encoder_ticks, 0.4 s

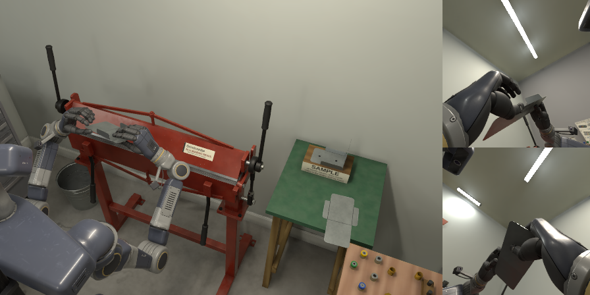R joints 10 38 -11 83 135 -74 -70, 460 -27 1069, -6 100 5, -8 -5 100, 0, tips 17 43 123, 20 54 126, 4 48 125, -12 43 120, -26 49 109. L joints 16 36 -5 87 129 -77 -52, 462 96 1068, -4 -100 1, -9 0 -100, 20, tips 15 -29 124, 21 -64 125, 4 -64 125, -13 -65 122, -28 -66 109. Torso joints 408. Base. Camera -290 -723 1945, 66 28 -69, 39 -92 0
2157,2482,1923,2995,3583,1203,1255,0,17,43,123,20,54,126,4,48,125,-12,43,120,-26,49,109,2233,2462,1997,3034,3521,1169,1458,20,15,-29,124,21,-64,125,4,-64,125,-13,-65,122,-28,-66,109,408,0,0,2048

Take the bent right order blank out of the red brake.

2156,2482,1924,2994,3585,1203,1253,0,8,68,110,19,32,115,4,44,123,-12,43,120,-26,48,109,2201,2473,1999,2957,3571,1139,1450,7,15,-35,124,21,-56,125,4,-56,125,-13,-56,122,-28,-56,109,408,0,0,2048
